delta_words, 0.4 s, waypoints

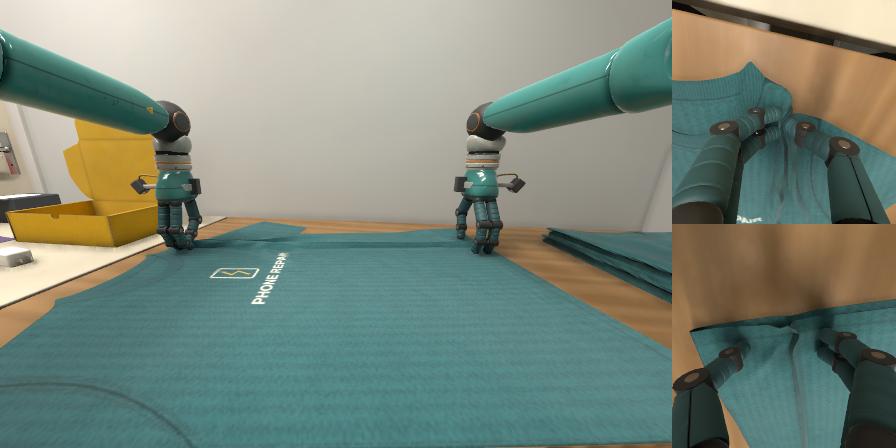R 291 165 488, -1 100 -3, -6 -3 -100, 75, tips 0 -47 145, 12 46 147, -12 46 146. L -314 167 473, -1 100 -1, 0 1 100, 0, tips 0 8 142, 12 -9 145, -12 -8 144. Base. Head 0 15. Camera 183, 0 26 97, 100 0 0

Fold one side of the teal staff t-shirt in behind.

R down 3 tipaway 0 close 2t500502500i500497500m500497500 L down 1 tipaway 0t500479488i500518492m500517492 B499500500
